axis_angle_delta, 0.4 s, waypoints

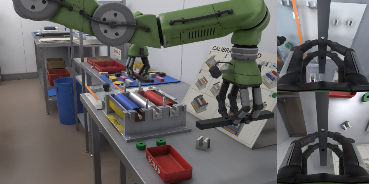R 581 -399 125, -2 1 -100, 1 100 1, 17, tips 19 -16 146, 18 17 146, -18 17 146, -18 -16 146. L 598 307 93, -2 -1 -100, 100 1 -2, 17, tips 18 16 145, 18 -18 146, -18 -18 146, -18 16 146. Base. Camera 98 -925 381, 36 89 -27, 93 -38 0

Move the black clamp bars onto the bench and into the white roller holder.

right position: 0.2 -0.4 -9.7; rotation: -0.57 -0.81 -0.08 0.8; gripper: 0.3; thumb: 0.0 2.6 -1.4; index: 0.0 -3.6 -2.1; middle: 0.0 -3.6 -2.1; ring: 0.0 3.7 -2.2
left position: 0.0 0.0 -7.2; rotation: 0.31 -0.52 -0.80 1.6; gripper: 0.3; thumb: 0.0 -2.4 -1.3; index: 0.0 3.7 -2.1; middle: 0.0 3.7 -2.1; ring: 0.0 -3.6 -2.2
base: 0.0 0.0 0.0
